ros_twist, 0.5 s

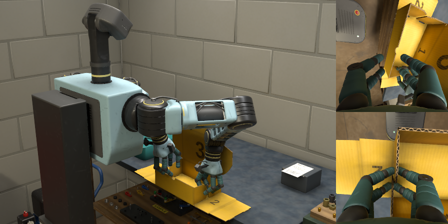R 421 -140 882, -14 0 -99, -3 100 0, 0, tips 19 0 126, 19 14 127, -19 8 124, -19 -6 125. L 316 -36 982, 34 -1 -94, 92 20 33, 34, tips 19 25 131, 19 -25 131, -19 -24 131, -19 25 131. Base. Camera -670 -1120 1669, 64 71 -30, 74 -67 -1

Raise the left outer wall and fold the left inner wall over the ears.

right_twist: {linear: {x: 0.004, y: 0.003, z: -0.006}, angular: {x: 0.00, y: 0.13, z: -0.09}}
right_gripper: {position: 0.000}
right_thumb: {thumb_x: 0.000, thumb_y: 0.000, thumb_z: 0.000}
right_index: {index_x: 0.000, index_y: 0.000, index_z: 0.000}
right_middle: {middle_x: 0.000, middle_y: 0.000, middle_z: 0.000}
right_ring: {ring_x: 0.000, ring_y: 0.000, ring_z: 0.000}
left_twist: {linear: {x: 0.014, y: 0.143, z: 0.018}, angular: {x: -0.26, y: 0.31, z: 0.54}}
left_gripper: {position: 0.034}
left_thumb: {thumb_x: 0.000, thumb_y: 0.000, thumb_z: 0.000}
left_index: {index_x: 0.000, index_y: 0.000, index_z: 0.000}
left_middle: {middle_x: 0.000, middle_y: -0.002, middle_z: 0.000}
left_ring: {ring_x: 0.000, ring_y: 0.000, ring_z: 0.000}
cmd_vel: {linear: {x: 0.000, y: 0.000}, angular: {z: 0.000}}
